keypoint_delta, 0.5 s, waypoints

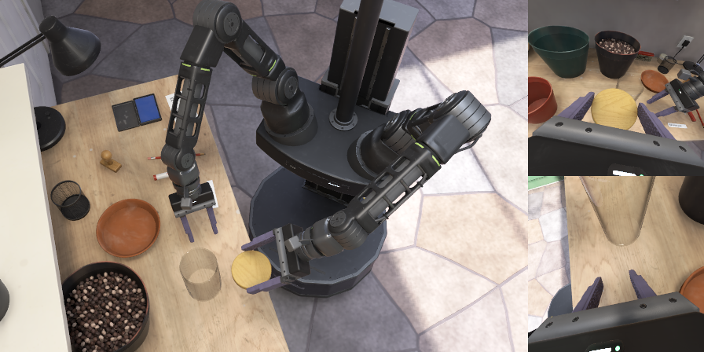R -157 1322 562, 17 90 -39, -93 2 -35, 57. L -19 1147 399, -77 62 -11, -14 0 99, 92. Camera 1365, 1 87 49, 100 -1 0

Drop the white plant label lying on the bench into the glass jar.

R542504546446523565486521591 L506500500501500490499500510
